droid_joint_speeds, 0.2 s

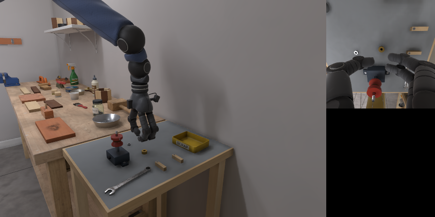R joints 127 -4 120 114 51 23 -71, 601 -602 72, 0 0 -100, -62 -79 -1, 29, tips 0 -26 158, 15 26 160, -15 23 160. Torso joints 612. Base. Camera -61 -886 405, 92 27 -29, 29 -96 1

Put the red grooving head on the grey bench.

[0.18, -0.19, -0.10, 0.27, 0.04, 0.07, -0.09, 0.77, 0.000, -0.028, 0.004, 0.000, 0.018, 0.000, 0.000, 0.031, 0.000, -0.006, 0.000, 0.000, 0.00]
